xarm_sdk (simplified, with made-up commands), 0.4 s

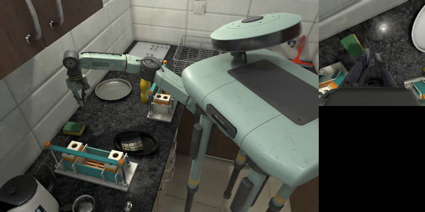R 673 477 149, 3 2 -100, 44 -90 0, 14. Base. Camera -329 531 907, 68 -34 -65, -45 -89 0
arm.set_servo_cartesian([673.3, 477.1, 149.1, -180.0, -2.2, 26.2])
arm.set_gripper_position(99)
base.move(0.0, 0.0, 0.0)

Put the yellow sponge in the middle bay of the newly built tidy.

arm.set_servo_cartesian([658.4, 500.7, 125.9, -180.6, -3.6, 6.4])
arm.set_gripper_position(460)
